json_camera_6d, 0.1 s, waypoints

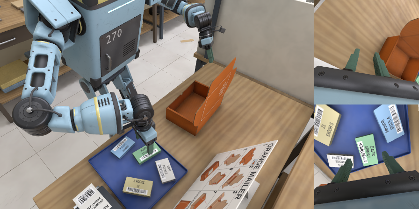R -51 156 828, 0 69 72, -57 -60 57, 76. L 295 -245 1132, 30 89 34, -33 43 -84, 36. Base. Camera 1582, 0 -69 -73
{"right": {"position": [-0.051, 0.156, 0.828], "rotation": [-0.823, 0.410, -0.393, -0.568, -0.598, 0.566], "gripper": 0.076}, "left": {"position": [0.295, -0.245, 1.132], "rotation": [0.895, -0.139, -0.425, -0.333, 0.427, -0.841], "gripper": 0.036}, "base": [0.000, 0.000, 0.000]}

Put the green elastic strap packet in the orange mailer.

{"right": {"position": [-0.052, 0.166, 0.839], "rotation": [-0.820, 0.413, -0.396, -0.572, -0.597, 0.563], "gripper": 0.076}, "left": {"position": [0.295, -0.245, 1.132], "rotation": [0.895, -0.129, -0.427, -0.335, 0.437, -0.835], "gripper": 0.036}, "base": [0.000, 0.000, -0.001]}
